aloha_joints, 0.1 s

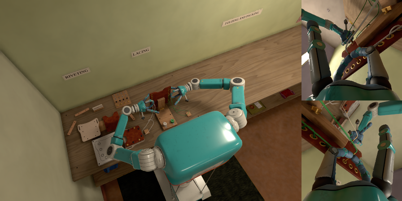R joints 59 56 -73 98 -8 35 77, 449 -64 191, 0 99 -14, 1 14 99, 0, tips 0 -6 112, 80 0 120, 0 6 112, -79 0 120. L joints 34 39 -32 97 122 -54 -68, 449 71 190, -1 -99 -14, 0 14 -99, 0, tips 0 6 111, 88 0 115, 0 -6 111, -86 0 117. Torso joints 521. Base. Camera -244 330 1379, 51 -17 -84, -40 -92 -5
[0.593, 0.688, -0.559, 1.696, 2.126, -0.945, -1.179, 0.00, 0.000, 0.006, 0.111, 0.088, 0.000, 0.115, 0.000, -0.006, 0.111, -0.086, 0.000, 0.117, 1.025, 0.981, -1.272, 1.717, -0.139, 0.619, 1.342, 0.00, 0.000, -0.006, 0.112, 0.080, 0.000, 0.120, 0.000, 0.006, 0.112, -0.079, 0.000, 0.120, 0.521, 0.000, 0.000, 0.000]

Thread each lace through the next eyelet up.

[0.623, 0.666, -0.555, 1.637, 2.131, -0.969, -1.196, 0.00, 0.000, 0.004, 0.109, 0.089, 0.000, 0.114, 0.000, -0.002, 0.107, -0.089, 0.000, 0.115, 1.040, 0.958, -1.273, 1.655, -0.138, 0.654, 1.346, 0.00, 0.000, -0.002, 0.109, 0.079, 0.000, 0.120, 0.000, 0.000, 0.108, -0.079, 0.000, 0.120, 0.521, 0.000, 0.000, 0.000]
